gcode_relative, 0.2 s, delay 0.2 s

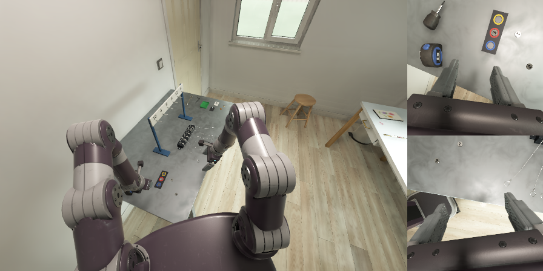R 459 -142 1026, 17 40 -90, 96 -27 6, 94. L 432 202 976, 38 1 -92, -39 -91 -17, 54. Camera 20 -21 1760, 64 -16 -75, -25 -97 0

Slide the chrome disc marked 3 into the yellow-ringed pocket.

T1 G91 G1 X0.0 Y-0.1 Z0.0
T2 G91 G1 X28.4 Y-21.8 Z-22.0 A-0.2 B6.6 C-2.0 S28.0
